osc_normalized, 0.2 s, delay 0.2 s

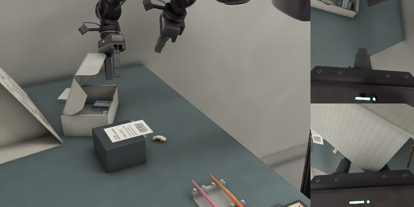R 640 -85 131, 1 48 -88, 40 -81 -44, 53. L 488 -106 202, 32 -34 -88, -11 -94 32, 0. Base. Camera 634 1098 614, -10 -89 -45, -99 12 -3

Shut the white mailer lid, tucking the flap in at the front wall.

[-0.018, -0.001, -0.039, 0.000, 0.000, 0.000, -0.64, -0.006, -0.003, 0.003, 0.000, 0.000, 0.000, 1.00, 0.000, 0.000, 0.000]
